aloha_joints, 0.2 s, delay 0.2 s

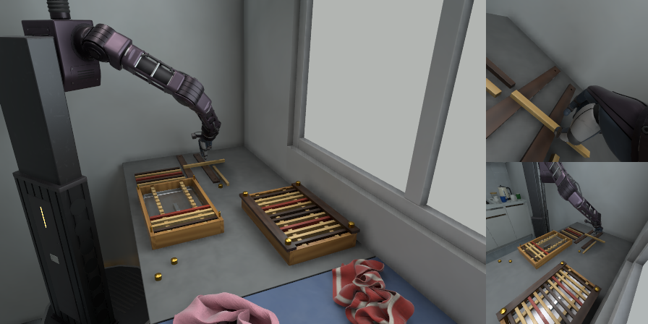R joints 38 54 -77 71 114 -26 -67, 448 -267 56, 0 0 -100, 62 79 0, 13, tips 13 21 104, 13 58 105, 5 36 62, -9 34 55, -18 33 50. Torso joints 850. Base. Camera -718 -1121 614, 81 45 -38, 48 -87 -1
[0.662, 0.939, -1.349, 1.236, 1.981, -0.459, -1.174, 0.16, 0.013, 0.021, 0.104, 0.013, 0.058, 0.105, 0.005, 0.036, 0.062, -0.009, 0.034, 0.055, -0.018, 0.033, 0.050, 0.850, 0.000, 0.000, 0.000]

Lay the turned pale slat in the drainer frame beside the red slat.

[0.587, 0.883, -1.255, 1.134, 2.066, -0.488, -1.331, 0.17, 0.013, 0.021, 0.104, 0.013, 0.058, 0.105, 0.005, 0.036, 0.062, -0.009, 0.034, 0.055, -0.017, 0.033, 0.050, 0.850, 0.000, 0.000, 0.000]
